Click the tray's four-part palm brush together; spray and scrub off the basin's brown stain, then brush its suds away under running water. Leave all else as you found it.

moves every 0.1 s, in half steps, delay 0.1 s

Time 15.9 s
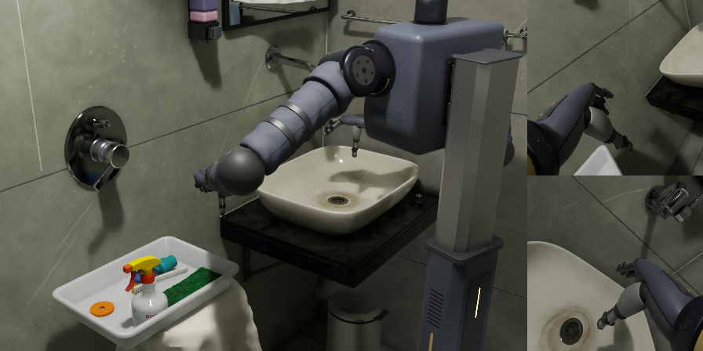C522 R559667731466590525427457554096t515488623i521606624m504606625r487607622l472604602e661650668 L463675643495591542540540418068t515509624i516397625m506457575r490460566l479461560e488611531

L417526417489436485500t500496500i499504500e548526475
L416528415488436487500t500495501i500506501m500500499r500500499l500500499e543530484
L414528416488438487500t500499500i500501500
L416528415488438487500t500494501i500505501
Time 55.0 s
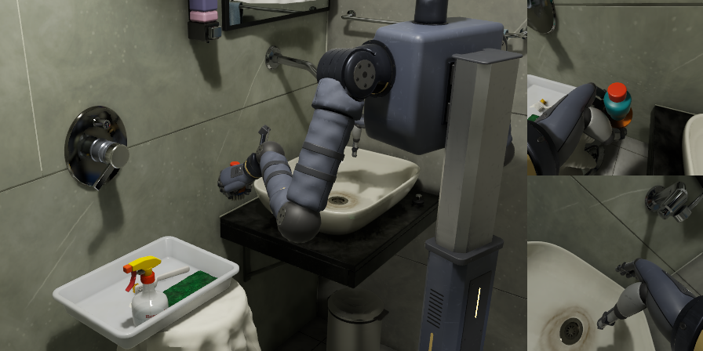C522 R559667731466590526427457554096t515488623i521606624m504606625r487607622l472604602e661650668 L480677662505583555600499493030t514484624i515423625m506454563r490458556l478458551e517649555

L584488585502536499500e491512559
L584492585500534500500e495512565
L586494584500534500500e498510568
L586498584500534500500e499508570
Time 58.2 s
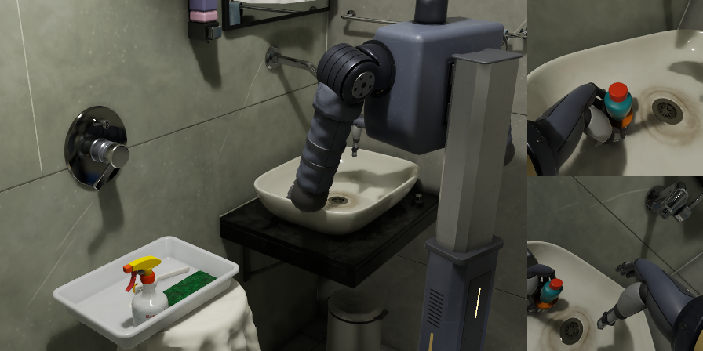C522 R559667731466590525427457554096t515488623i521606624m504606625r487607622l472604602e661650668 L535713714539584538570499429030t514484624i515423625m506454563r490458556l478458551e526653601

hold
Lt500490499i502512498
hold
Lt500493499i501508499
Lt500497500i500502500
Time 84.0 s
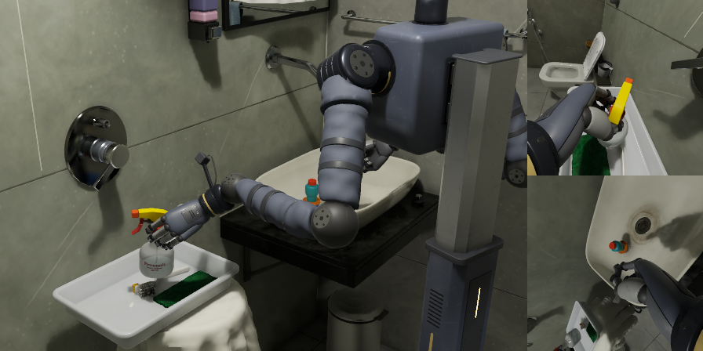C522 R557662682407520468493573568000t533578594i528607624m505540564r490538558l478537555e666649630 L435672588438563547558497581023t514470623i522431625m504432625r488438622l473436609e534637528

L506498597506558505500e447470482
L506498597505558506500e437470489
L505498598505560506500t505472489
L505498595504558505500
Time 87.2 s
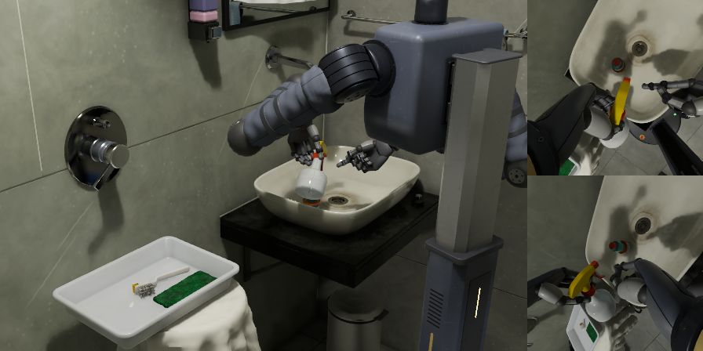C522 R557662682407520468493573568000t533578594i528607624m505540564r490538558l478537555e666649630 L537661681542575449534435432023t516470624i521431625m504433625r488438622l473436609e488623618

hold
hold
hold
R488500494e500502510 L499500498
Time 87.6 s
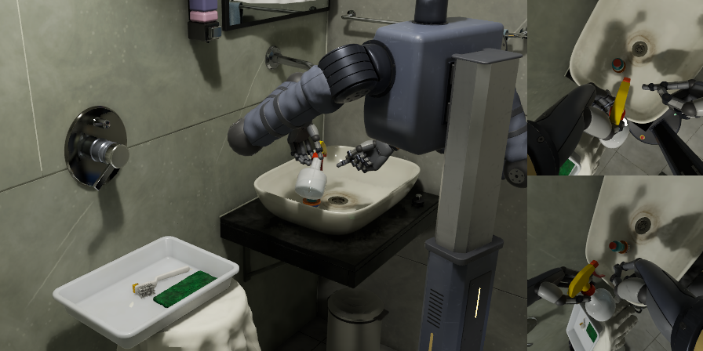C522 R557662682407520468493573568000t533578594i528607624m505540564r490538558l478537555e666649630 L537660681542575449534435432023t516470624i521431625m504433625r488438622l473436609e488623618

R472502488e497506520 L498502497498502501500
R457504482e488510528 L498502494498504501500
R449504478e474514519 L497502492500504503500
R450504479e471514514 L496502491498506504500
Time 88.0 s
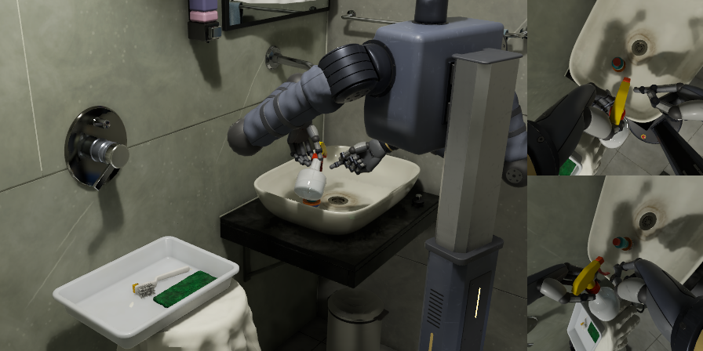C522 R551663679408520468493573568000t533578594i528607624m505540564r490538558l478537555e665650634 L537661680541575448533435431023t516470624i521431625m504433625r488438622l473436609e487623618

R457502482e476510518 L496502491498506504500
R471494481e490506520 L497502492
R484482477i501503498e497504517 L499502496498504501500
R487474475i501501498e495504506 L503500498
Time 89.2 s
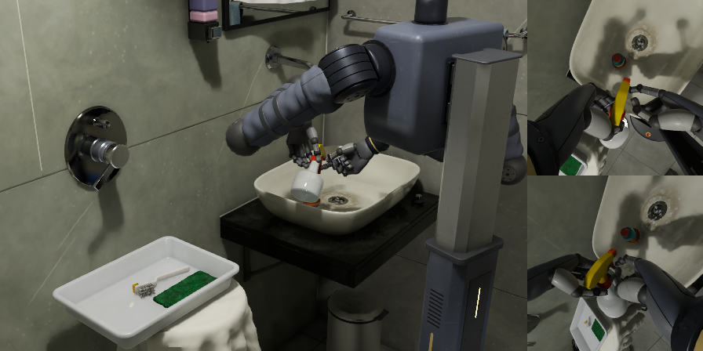C522 R543663675407520468493573568000t533578594i531612618m505540564r490538558l478537555e662653643 L535662678536576446531435431023t515471624i521432625m504434625r488438622l473436609e487623617

R507512512i498496503
R499496496i498499502
R493482483i498500502
R491474477i499501501
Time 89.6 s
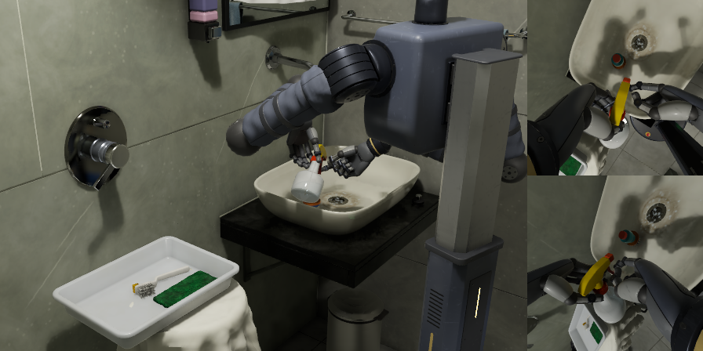C522 R543664676407520468492573568000t533578594i529608621m505540564r490538558l478537555e663652645 L536662678536576446531435431023t515471624i521432625m504434625r488438622l473436609e487623617

R490472475
R488474477i500497501
R490476480i500495502
Ri501491504
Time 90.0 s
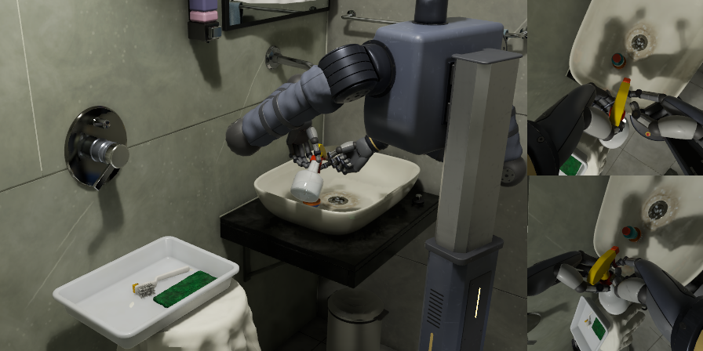C522 R541659672407521469493573568000t533578594i528619617m505540564r490538558l478537555e660653641 L535662678536576446531435431023t515471624i521433625m504434625r488438622l473436609e487623617

R499498498i501487506
R505514514 Li499521493m500507497
R510526525i501485507
R510528525i501485506
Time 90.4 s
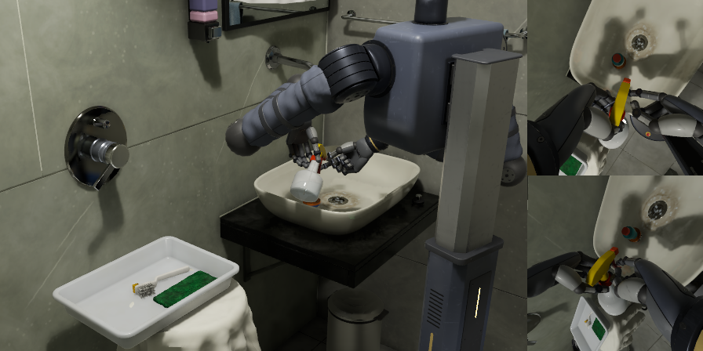C522 R542661674407521469493573568000t533578594i529617619m505540564r490538558l478537555e660653641 L535662678536576446531435431023t515471624i520432625m504434625r488438622l473436609e487623617

R508524521i500488504
R506518515i500492502e513496521
R504510509i499499500
R504504505i500506498
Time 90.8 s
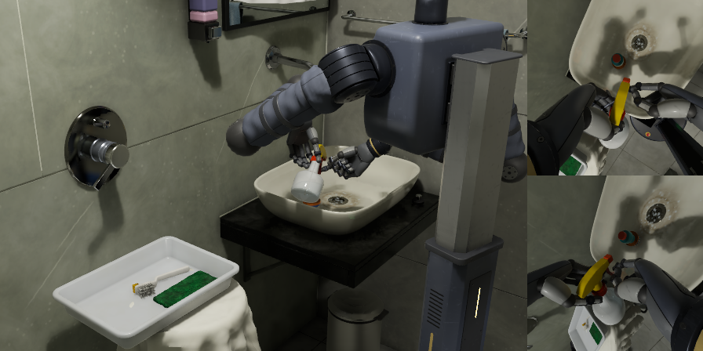C522 R544665677407520468492573568000t533578594i529602624m505540564r490538558l478537555e664652645 L536662678536576446531435431023t515471624i520432625m504434625r488438622l473436609e487623617

Ri500507498
Ri500505498
hold
R503500500
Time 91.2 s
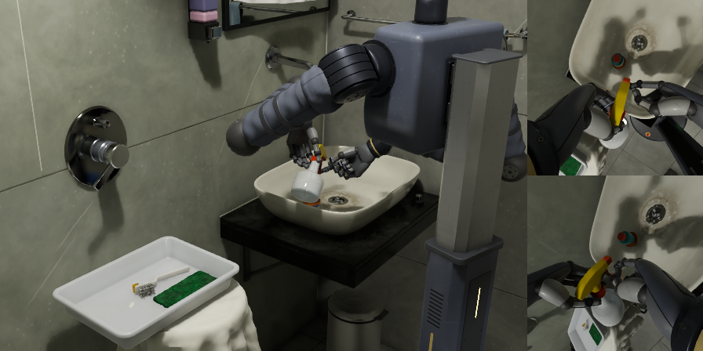C522 R544666678407520468492573568000t533578594i529608622m505540564r490538558l478537555e664652646 L536662678537576446531435431023t515471624i520432625m504434625r488438622l473436609e487623617

R515496504i500501500
R533492511
R549488516503496498500
R553484518506492495500 L501496494
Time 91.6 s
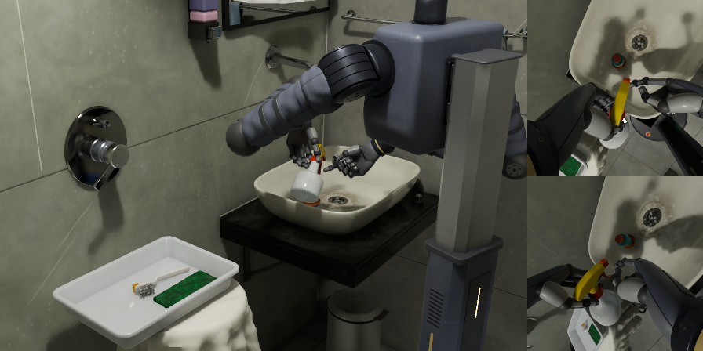C522 R549665680407520468492573568000t533578594i529610621m505540564r490538558l478537555e668650647 L535662678537576446531435431023t515471624i520432625m504434625r488438622l473436609e487623617

R537482513517484490500 L505492466504494499500
R515482507528474484500 L508486437510488497500
R500478503535468480500 L505484422513484498500
R496478501538466477500 L493484423513482498500
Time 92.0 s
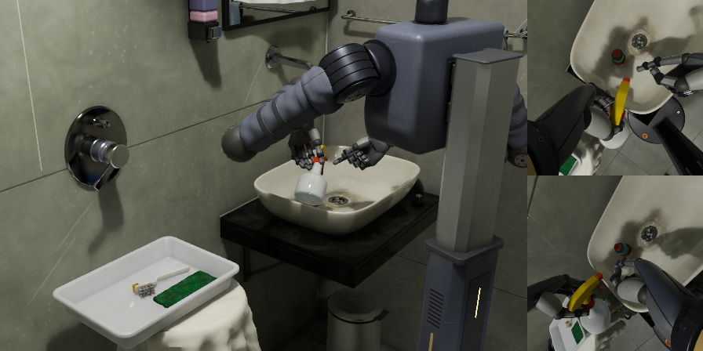C522 R555662682415534459488562577000t533578594i529610621m505540564r490538558l478537555e675646657 L537660670540578452535439429023t515471624i520432625m504433625r488438622l473436609e484624610

R494482505538464477500e478490583 L464492437518476497500t503471489m501508497
R491488511538464477500e471488583 L435500451524470500500
R482500523538464477500 L406508462530464500500
R473514534538464477500 L386512466536462501500
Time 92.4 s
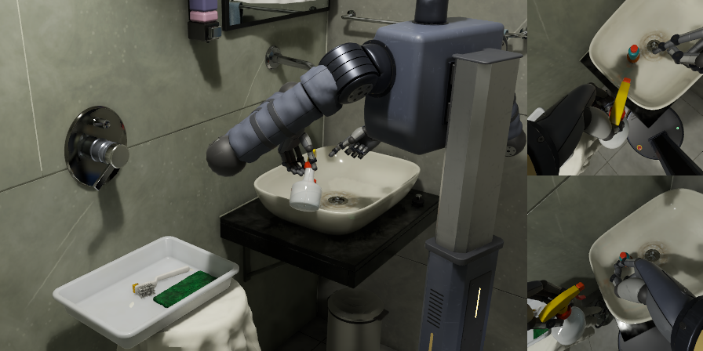C522 R554659684435560453474541587000t533578594i529610621m505540564r490538558l478537555e671644674 L528659658548584475549450428023t515471624i520432625m505433625r488438622l473436609e477624587

R467522544538464477500 L378516468537460503500e481432348
R467524549538466477500 L379516469537460503500
R466526552538466477500 L380514471537460503500
R466528552538466477500 L380516471537460503500
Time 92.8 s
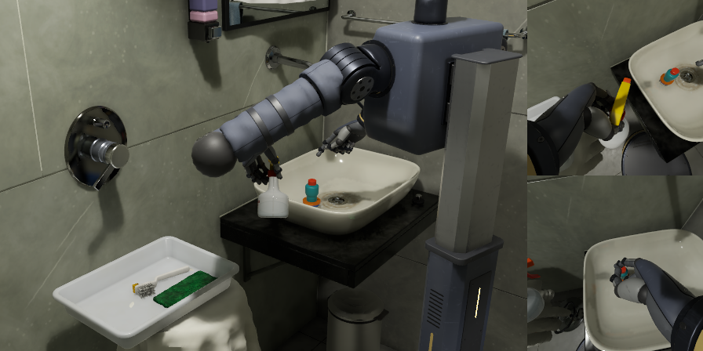C522 R548665693459582459456522587000t533578594i529610621m505540564r490538558l478537555e659641689 L502663652548587513570471435023t515471624i520432625m505433625r488438622l473436609e474611555

R465528550538466477500 L380516471537458503500
R465528548538464477500 L381516473537458503500
R465528548538464477500 L382518474537460503500
R466528545536466479500 L387518474537460503500
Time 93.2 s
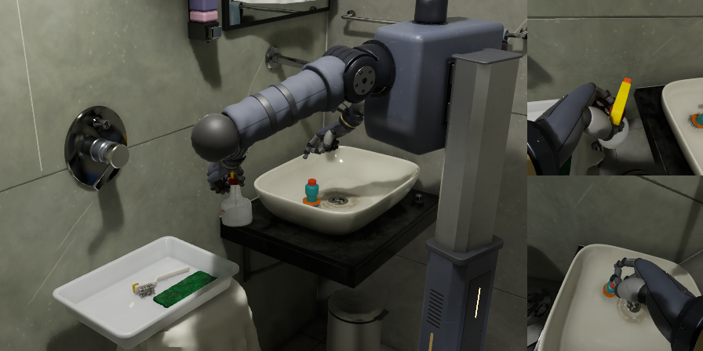C522 R542672705484596477436507576000t533578594i529610621m505540564r490538558l478537555e647638698 L475666647537579549588488454023t515471624i520432625m505433625r488438622l473436609e476596538

R471524538531472482500 L394518471534458502500
R480520530525478487500 L400518464531456502500
R488512521519484491500 L411514453527454503500
R493506510511490495500 L426512445521452502500
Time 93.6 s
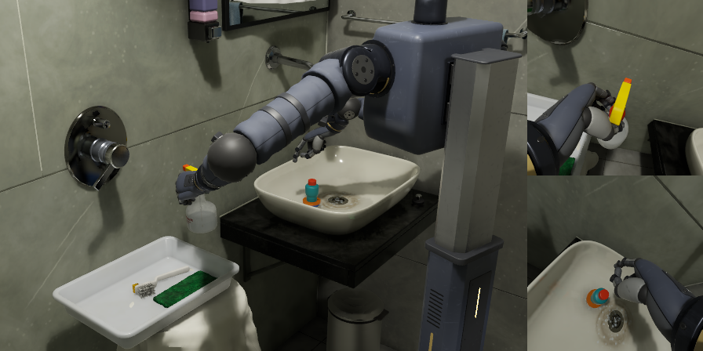C522 R536678713499600497423501563000t533578594i529610621m505540564r490538558l478537555e638635703 L452670641516564575598498480023t515471624i520432625m505433625r488438622l473436609e484604531

R498502504 L441510436513448501500
L457506427508446497500e570548477
R501500502 L473502418502444496500e561530475
L484500413496444495500e556522479
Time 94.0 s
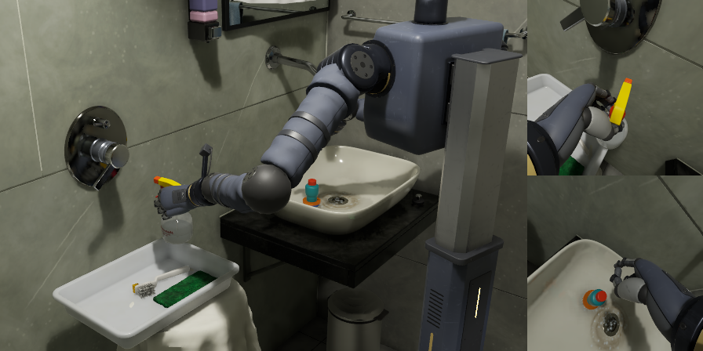C522 R535678714500600500421500561000t533578594i529610621m505540564r490538558l478537555e636635704 L439671626487558581598498518023t515471624i520432625m505434625r488438622l473436609e500617524

L490500408492442493500e551518482
L495498408491442491500e545518487
L497498408491442491500e540520493
L496498409491442491500e534522500
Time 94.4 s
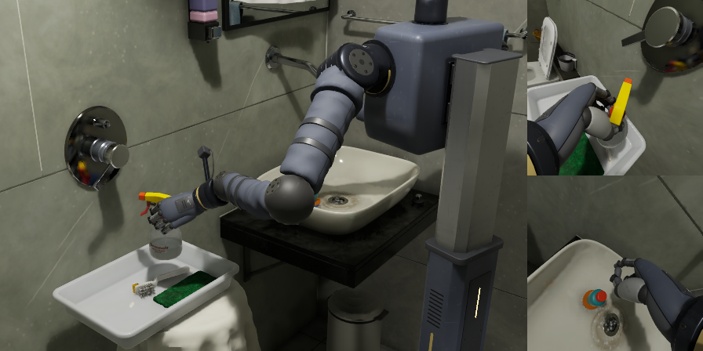C522 R535678714500600500421500561000t533578594i529610621m505540564r490538558l478537555e636635704 L436671608462562568585496552023t515471624i520432625m505433625r488438622l473436609e511621520

L495500408491442491500e528524507
L496500409492442489500e521526512
L494500410492442489500e515526517
L492500411491442491500e505526521
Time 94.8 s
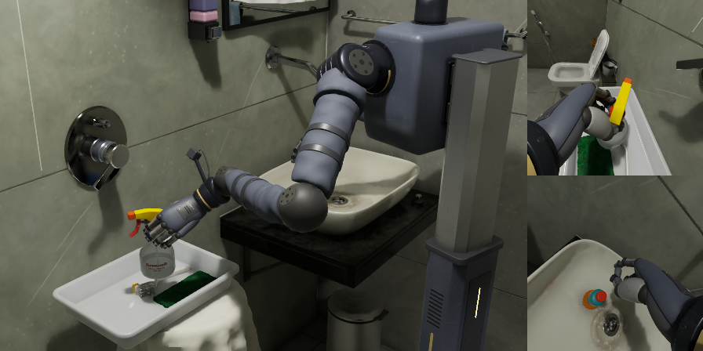C522 R535678714500600500421500561000t533578594i529610621m505540564r490538558l478537555e636635704 L433671584440570540551495586023t515471624i520432625m505434625r488438622l473436609e518625520

L493506419491446491500e502526523
L494512430491454491500t505471488m500508497e508536531
L497530455495470494500e519542536
L500544480498484497500
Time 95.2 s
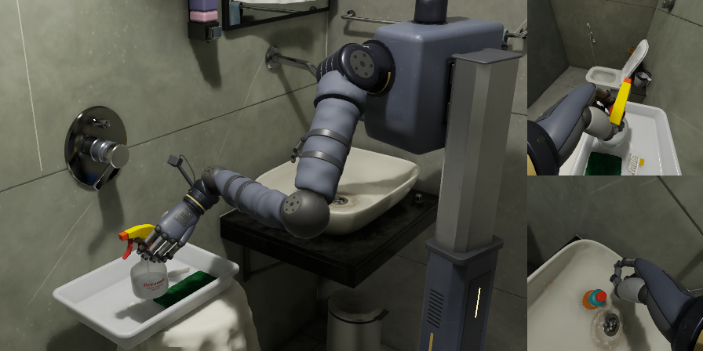C522 R535678714500600500421500561000t533578594i529610621m505540564r490538558l478537555e636635704 L431673566434574512517499599023t515471624i520432625m504434624r488438622l473436609e519631525

L502544493
L503538500
L501526502
L501514502
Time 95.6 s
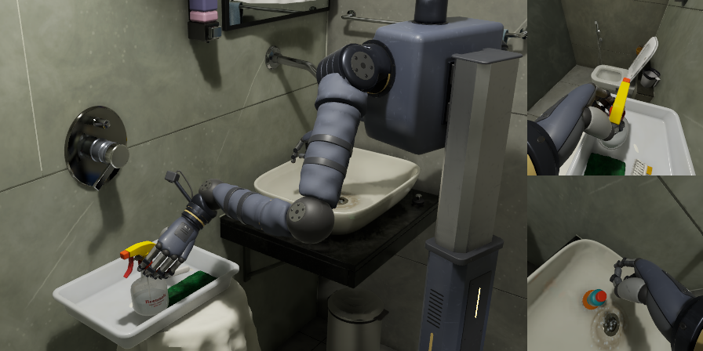C522 R535678714500600500421500561000t533578594i529610621m505540564r490538558l478537555e636635704 L431682564435575509513499599023t516471624i520432625m504434624r488438622l473436609e522636530

L501506502
hold
hold
hold
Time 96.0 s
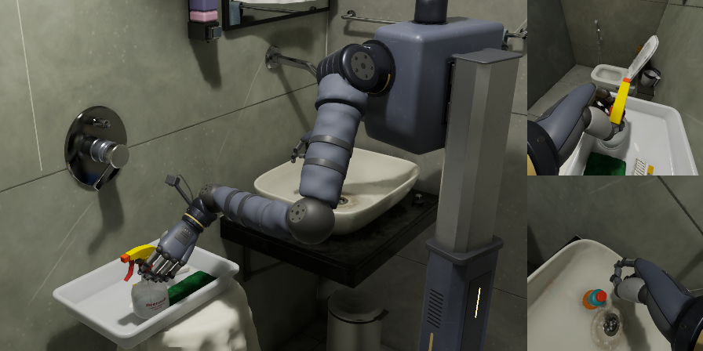C522 R535678714500600500421500561000t533578594i529610621m505540564r490538558l478537555e636635704 L431684565435575509513499599023t516471624i520432625m504434624r488438622l473436609e522637530

hold
Lt503471489
Rt500493508i498499501m500499504r500499501
Rt497472524i496498502m500500523r500495511l501498504
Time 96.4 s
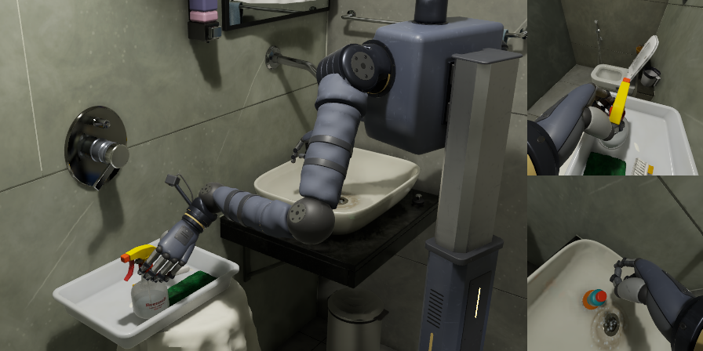C522 R535678714500600500421500561000t533578595i529610621m505540564r490538558l478537555e636635704 L431684565435575509513499599023t516471624i520432625m504434624r488438622l473436609e522637530

Rt491444531i494497502m499526552r498509545l501498528
Rt485424519i494496502m499559553r497544561l498522550
Rt486441505m499556532r496570545l492560543
Rt491465496m500535507r498559515l494562518
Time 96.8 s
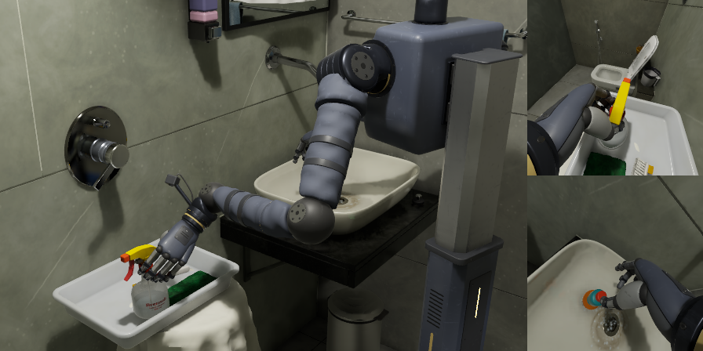C522 R535678714500600500421500561067t522511627i522607624m504579624r487561617l476546599e636635704 L431684565435575509513499599023t515471624i520432625m504434624r488438622l473436609e522637530

Rt496486497m500518500r501529499l497542496
Rr501510498l500515495
Rl500506497
Rr500501500l500503498
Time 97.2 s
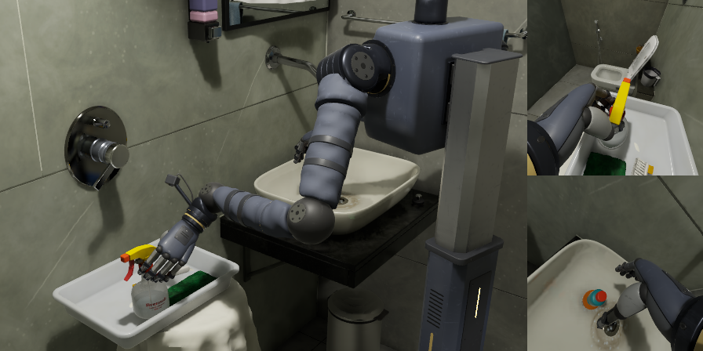C522 R535678714500600500421500561096t516488623i521606624m504606625r488606622l472602604e636635704 L431684565435575509513499599023t515471624i520432625m504434624r488438622l473436609e522637530

Ri500499500m500499500r500499500l500502499
R500506500t500501500 L502504499
R500512500i500497501l499500500 L502514499501498502500
R502522499t500504501i500497501m500497500r500497500l500499501 L503522500
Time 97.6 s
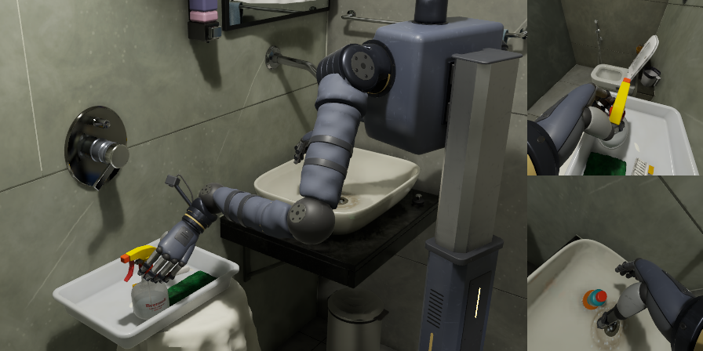C522 R535678715500600500421500561096t515489623i521604624m504606625r488606622l472603603e636635704 L431684565435575509513499599023t515471624i520432625m504434624r488438622l473436609e523637530

R503530500m500499500r500499500l500501500 L503526500e519520519
R503534500t499504501i500497500m500495500r500495500l500498501 L502522499503500500500t502473490i500521493m500507498e521522519
R501532502t499506501i500498500m500499500r500494500l500495502 L502514499t502476492i500520494m500506498
R500532500t500511502i500495501m500498500e501504494 L500506500500500500500t501488497i500510498m500503499
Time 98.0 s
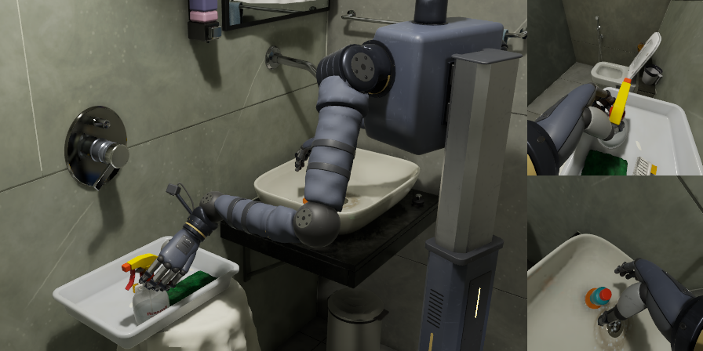C522 R536685715500600500421501561093t515493624i521600625m504602625r488601622l472601604e636636702 L432690564434574510512498599023t515471624i521432625m504433625r488438622l473436609e526640534

R500532500501500502500t500501500i500499500r500496500l500500501e501504494 Lt501500500i499500500m500501500
R500534500t500503501i500497501m500498500r500496500l500498501e501506492 Lt501501500i499498500m500499500r500498500l500498500
R500538500t500499499i500498499m500496500l500497502 Lt500499500i499500500m501500500r500499500l500499500
R500540500t500501499i500497499m500495500r500496500l501496502 Lt500499500i500499500m500499500r500498500l500498500
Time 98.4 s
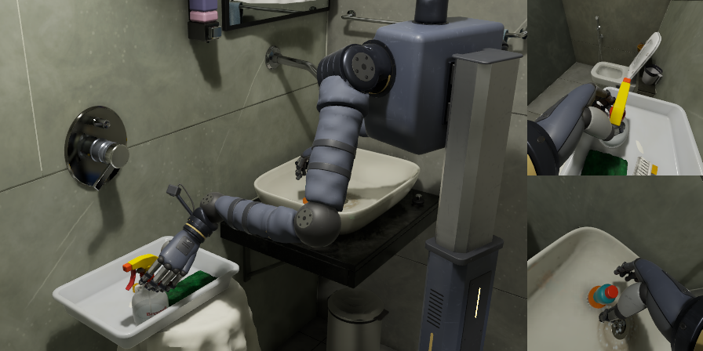C522 R536692715500600500421500561085t515499626i521597626m504600625r488595622l472597606e636637701 L432690565434574509512498599027t515474624i520430626m504433625r488437622l473435609e526641534

R500546500t500501499i500498499m500495500l501496502 Lt500500499m500498500
R500550500t500503500i500495500m500495500r500496500l500498501 Lt500511500i500490500m500489500r500490500l500487500
R500550500t500505500i500494500m500494500r500496500l500497501 Lt500512500i500492500m500490500r500489500l500491500
R500542500t500511500i500487500m500488500r500489500l500490502 L500498500t500512500i500493500m500492500r500489500l500490500
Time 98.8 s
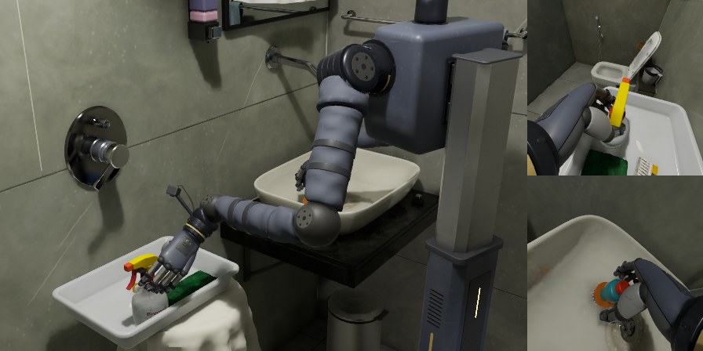C522 R536703715500600500421500561077t515501625i521591625m504593625r488591622l472593608e635640698 L432690565434575509512498599040t515480624i520424626m504426625r488430622l473426609e526641534

R502534499t500510500i500489500m500488500r500489500l500489501 Lt500503500i500499499m500498500l500494500
R503522500t500510500i500488500m500488500r500488500l500487500 L504498499t500505500i500495499m500495500r500492500l500494500
Rt500509500i500488500m500488500r500488500l500489500 L509498499t500503500i501496500l500495500
Rt500501500i500499500m499500500r500496500l500497500 L526500496l500496500
